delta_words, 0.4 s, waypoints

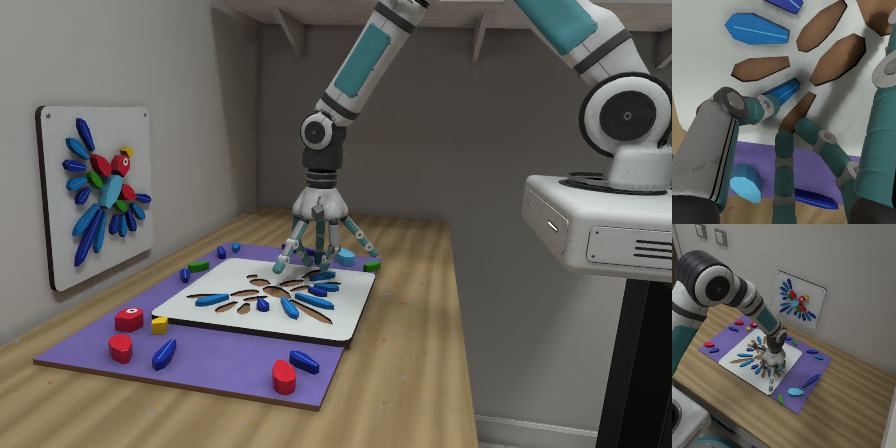R -21 299 950, 0 100 0, -57 0 82, 23, tips 0 -20 147, 110 -36 132, 11 15 146, -12 16 147, -110 -36 132. Base. Camera 350, 1 23 97, 100 -5 0

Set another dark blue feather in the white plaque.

R left 73 up 8 away 44 cw 36 open 6t500497500i502499498m502503501r498502500l498499498 B500500500
